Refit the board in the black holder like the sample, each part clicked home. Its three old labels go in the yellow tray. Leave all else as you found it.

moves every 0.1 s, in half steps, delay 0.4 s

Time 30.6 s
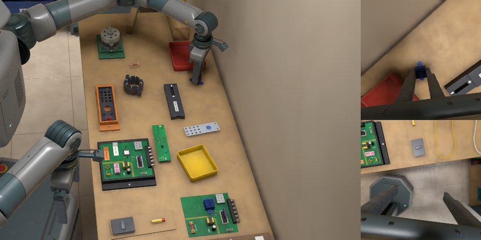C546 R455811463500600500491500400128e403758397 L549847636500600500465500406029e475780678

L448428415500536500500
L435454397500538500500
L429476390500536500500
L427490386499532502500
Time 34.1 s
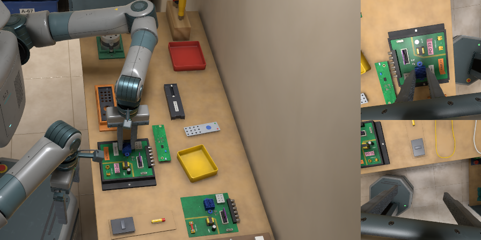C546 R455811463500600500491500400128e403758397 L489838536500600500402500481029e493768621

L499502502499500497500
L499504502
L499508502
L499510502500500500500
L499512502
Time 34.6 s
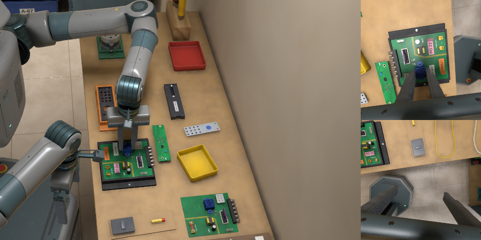C546 R455811463500600500491500400128e403758397 L490838536500600500402500481029e493768621

L499512502
L499510502
L496506503
hold
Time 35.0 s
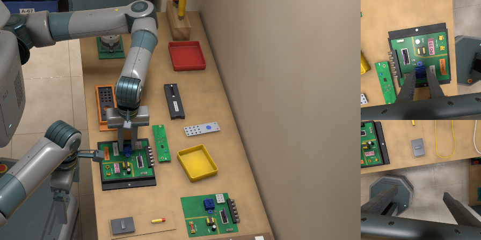C546 R455811463500600500491500400128e403758397 L490840536500600500402500480029e493769621

hold
hold
L499508502
L499514502
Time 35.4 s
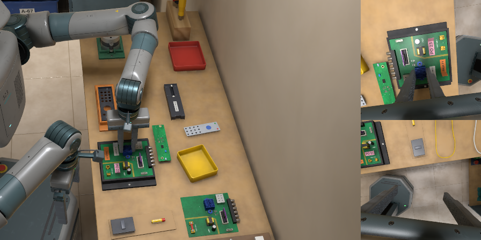C546 R455811463500600500491500400128e403758397 L490841536500600500402500480029e493770621

L499520502
L499528502e503512499
L499534502
L499536502
L499538502
L499536502
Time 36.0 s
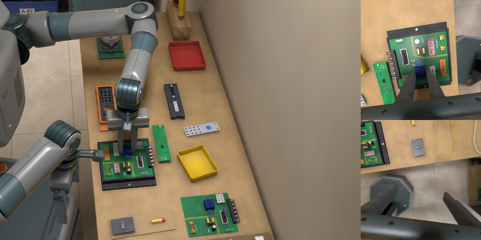C546 R455811463500600500491500400128e403758397 L490841536500600500402500480029e493770621

L499522502
L498508504
L498504504
hold
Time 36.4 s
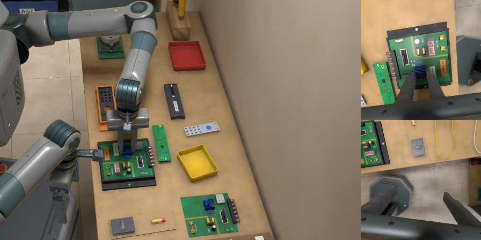C546 R455811463500600500491500400128e403758397 L490841536501600500402501480029e493770621

hold
hold
hold
hold
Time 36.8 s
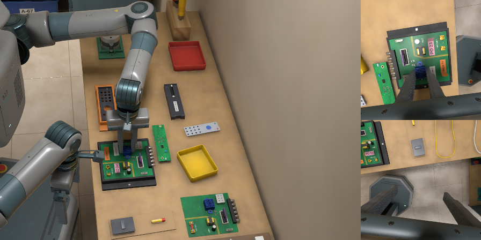C546 R455811463500600500491500400128e403758397 L490841536501600500402501481029e493770621

L499498502500500500500
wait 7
L499498502500500500510
L499498502500500500508
hold
hold
L496494503500498500500
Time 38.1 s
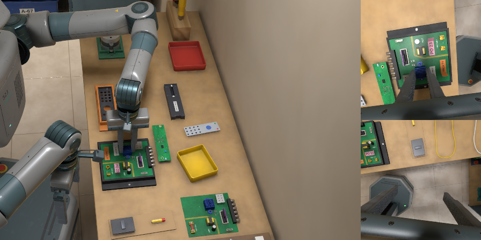C546 R455811463500600500491500400128e403758397 L490841536501600500402500480034e493770621

L496474507501494503500
L497454519503484504500
L496442550504468509500
L494446583505452512500
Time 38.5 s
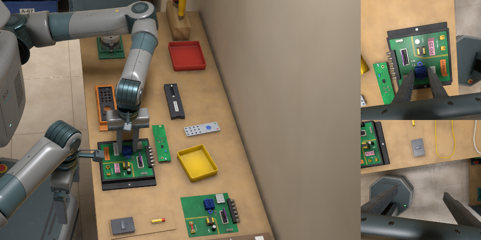C546 R455811463500600500491500400128e403758397 L490841536500600500402500480037e493770621

L494462617508442515500e480480601
L493476632508438515485e476488614
L493488641509438516500e470496624
L492494643508440515500e464504628
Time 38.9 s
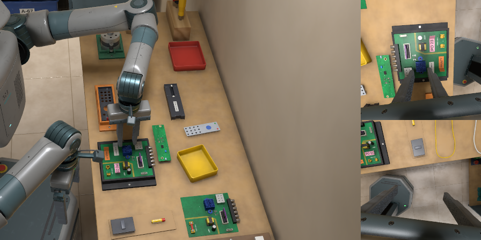C546 R455811463500600500491500400128e403758397 L489833545495600502408496462037e492765627

L492496643508440515500e456508629
L492498643508442515500e450514628
L493498641509442516500e444514622
L493498641509444516500e439518619
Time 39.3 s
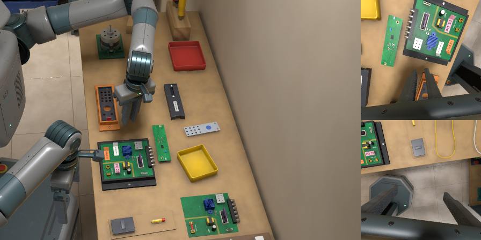C546 R455811463500600500491500400128e403758397 L489831565487599503425492435022e487764647

L491498640508444515500e432518615
L491498640509442514500e426516610
L493498641509442514500e421520605
L494498639509442514500e419520597
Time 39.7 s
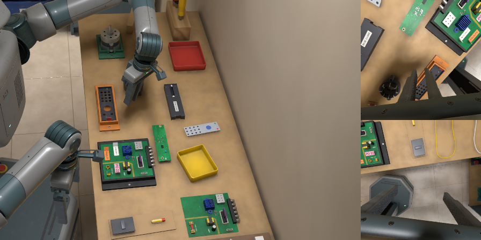C546 R455811463500600500491500400128e403758397 L488830591476597500455489411022e478766669

L494498639508444515500e419522588
L494498639509444516500e418524581
L495500638509442516500e417526576
L494502635509440516500e419526568
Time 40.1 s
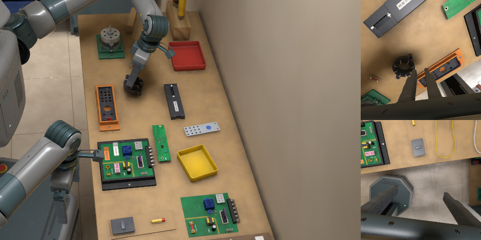C546 R455811463500600500491500400128e403758397 L487830614469595495488491401022e464769688

L494510626509442514500
L495520611509448514500
L496536584507464508500
L498542558504482505500
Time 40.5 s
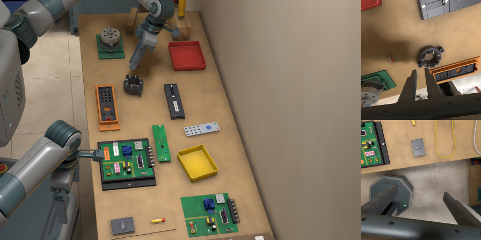C546 R455811463500600500491500400128e403758397 L486830634464592489518495402022e450773701

L499534531
hold
hold
hold
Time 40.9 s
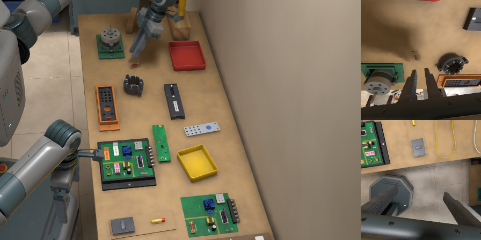C546 R455811463500600500491500400128e403758397 L486835650461591483541500409022e441778708

hold
L497498501
hold
L496498498
hold
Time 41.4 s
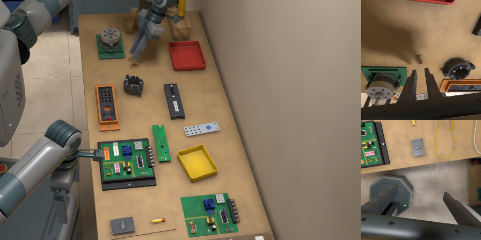C546 R455811463500600500491500400128e403758397 L486838652462591483541500409022e440779709

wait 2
L498500499
L498514499
L499532497
L499544497
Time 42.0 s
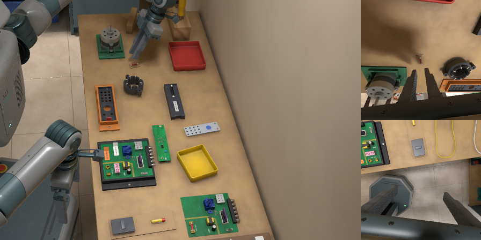C546 R455811463500600500491500400128e403758397 L486838652462591483541500409022e440779709

L501546498500498500500
L501542498
L498534499e506504497
L498522499
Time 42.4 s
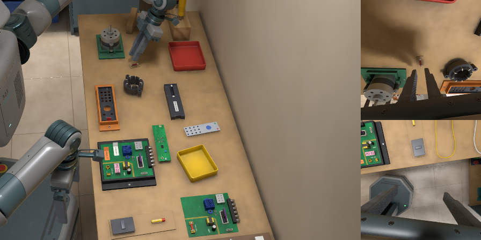C546 R455811463500600500491500400128e403758397 L486842651461591483541500409022e440781709

L498510499
hold
hold
L498500499500500500478
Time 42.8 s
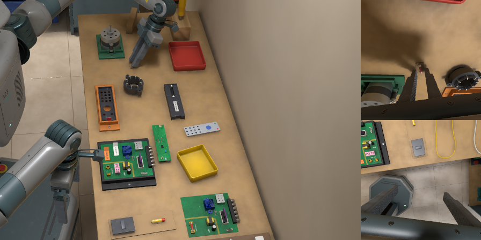C546 R455811463500600500491500400128e403758397 L486848651461591483541500409022e441782709

hold
hold
hold
hold
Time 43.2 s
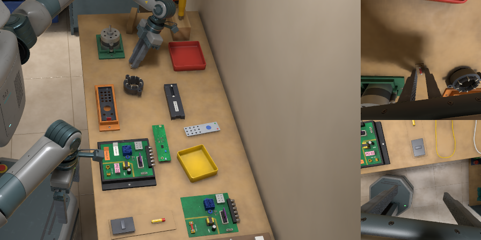C546 R455811463500600500491500400128e403758397 L486849651462591483541500409016e441782709

hold
L498474499500498500500
L498448495500492500500
L498416474497480501500
L494404447497468501500
L492414414496460503500
L490436386496456503500e516470486
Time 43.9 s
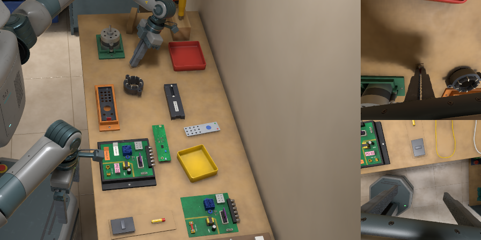C546 R455811463500600500491500400128e403758397 L486846651462591482543500410005e440781709

L487462366494458503500e526472480
L486480356495460502500
L486490352495462502500
L487496350495462502500
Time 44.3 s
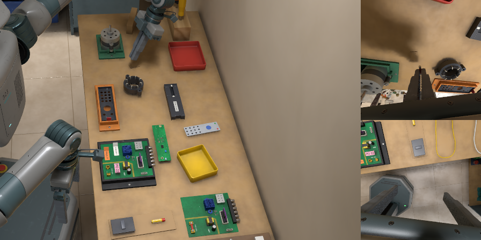C546 R455811463500600500491500400128e403758397 L486833642465590475557500418005e441777708

L487498350495462502500e550476461
L487498350495462502500
L487498350495462502500
L487498350495462502500
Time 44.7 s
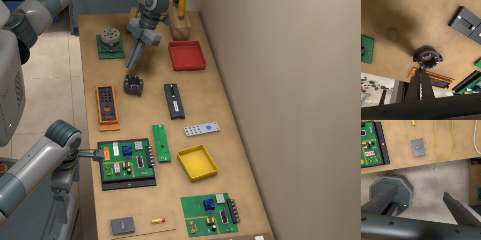C546 R455811463500600500491500400128e403758397 L484830615472589465576499435005e447773703

L487500350493462501500e564466430
L487498350493464501500e567456418
L487498350493464501500
L488498353495464502500
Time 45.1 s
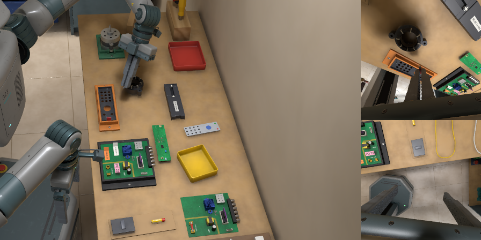C546 R455811463500600500491500400128e403758397 L482829594478589459587499451005e457768694

L488498353496462500500
L488498353496462500500e561438374
L488498353496462500500e553432363
L488500353495462502500e545430352
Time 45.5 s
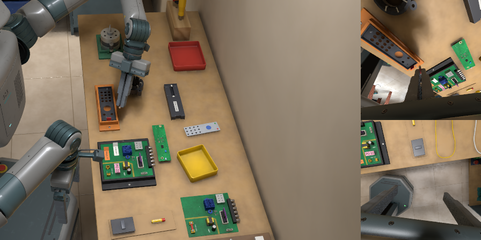C546 R455811463500600500491500400128e403758397 L480829566488587453596499473005e468761680

L489502354493462501500
L490508357493462501500
L490518370496464500500
L491532389496470500500e521480359
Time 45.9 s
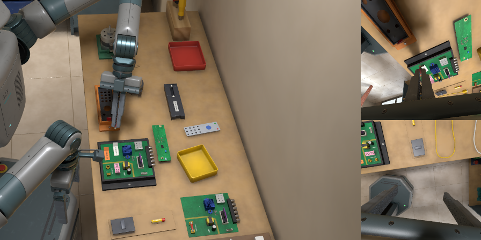C546 R455811463500600500491500400128e403758397 L478829542498587450600499495005e477749658

L493546419496480498500
L496554448
L497542476498496499500
L498524492
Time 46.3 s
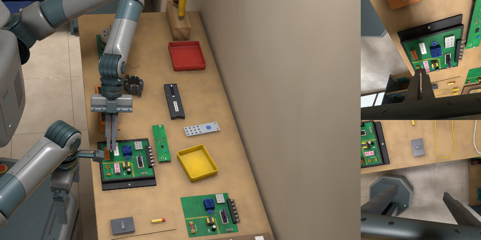C546 R455811463500600500491500400128e403758397 L477832520507586449599500515005e482742632

hold
hold
hold
hold
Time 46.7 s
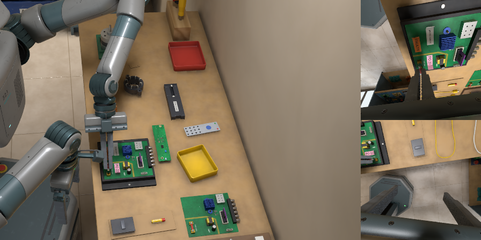C546 R455811463500600500491500400128e403758398 L477839513510585448598500520005e485745623

hold
hold
hold
L499500502
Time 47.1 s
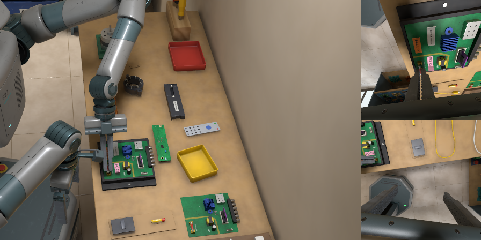C546 R455811463500600500491500400128e403758397 L477840513510585448598500520005e485745623

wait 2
L502498501
L503500499
hold
L500502500
L499506502
L499510502
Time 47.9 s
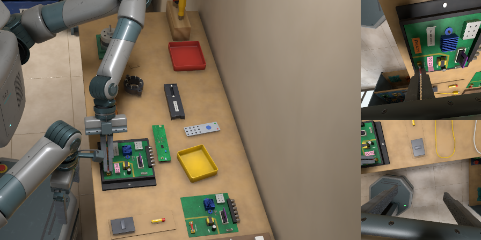C546 R455811463500600500491500400128e403758397 L477840513510585448598500520005e485746623

L498516504
L500518504
L499514511e504508502
L497508519e500502509
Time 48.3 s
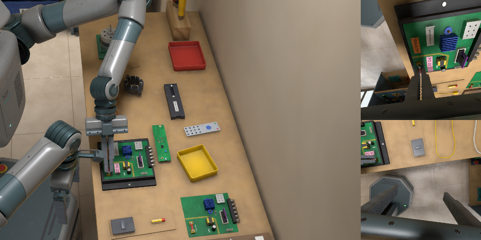C546 R455811463500600500491500400128e403758397 L477841513510585448598500520005e486747622

L497506523e498496512
L497504523
L497506519508500502500
L499510511514500503500
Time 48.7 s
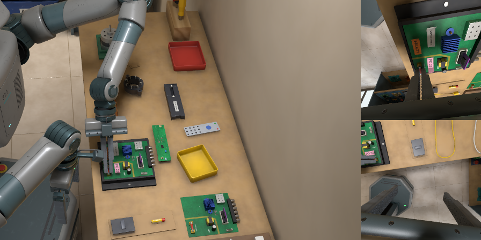C546 R455811463500600500491500400128e403758397 L477842513510584447598500519005e486748624

L499518506522500505500
L499526502525500504500
L500530500521498502500
hold
